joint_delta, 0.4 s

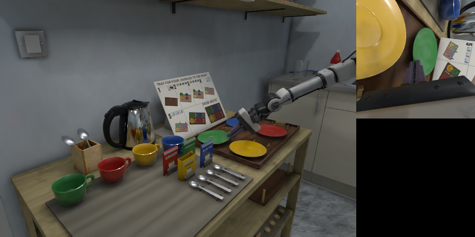R joints 57 94 -118 115 -107 17 -79, 749 105 44, 41 59 -69, 39 57 72, 4. Torso joints 676. Base. Camera 30 752 461, 83 -44 -34, -47 -88 -1

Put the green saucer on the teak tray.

R494493495494490509505501 B500500500
